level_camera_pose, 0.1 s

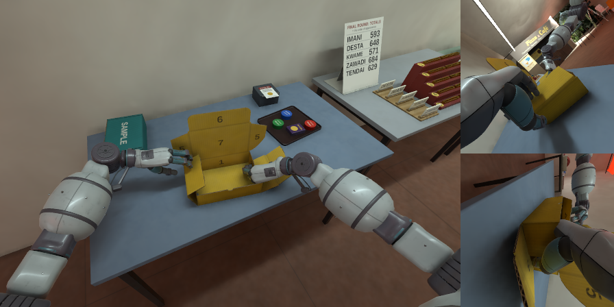R 97 725 585, -25 64 73, -94 1 -34, 0, tips 21 49 152, 29 67 154, 7 66 154. L -189 657 539, 52 80 30, -82 56 -7, 56, tips 21 -20 153, 29 -96 154, 6 -96 155. Base. Head -10 47. Camera 750, 0 73 68, 100 0 0
R524681396475564573406501466000t500500500i500500500m500500500 L453664385552580530418556493056t500500500i500500500m500500500 B500500500 E500500

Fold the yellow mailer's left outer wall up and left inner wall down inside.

R524683396473561575406501466000t505533484i500478489m500489494 Lt500501500i501500501m500501500
